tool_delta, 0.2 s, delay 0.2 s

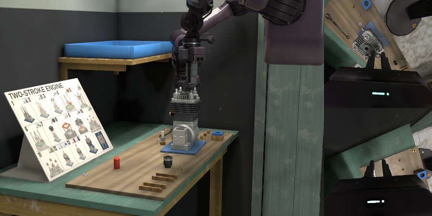R 124 341 2083, 18 96 23, 78 0 -62, 22. L 107 207 1746, 0 100 0, 47 0 -88, 17. Base. Camera 475, 0 17 98, 100 0 0

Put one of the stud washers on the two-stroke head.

R499500500 L502497517500500501496 B500500500
